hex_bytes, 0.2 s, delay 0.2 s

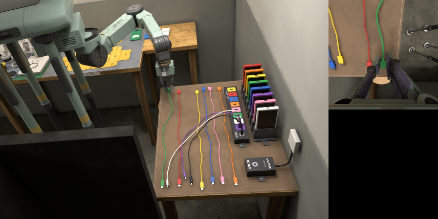R -103 847 1111, 0 100 -4, -100 0 4, 15. Base. Camera 1665, -10 66 75, 99 15 0

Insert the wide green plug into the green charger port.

91D6317E98079B4802FFF800800800
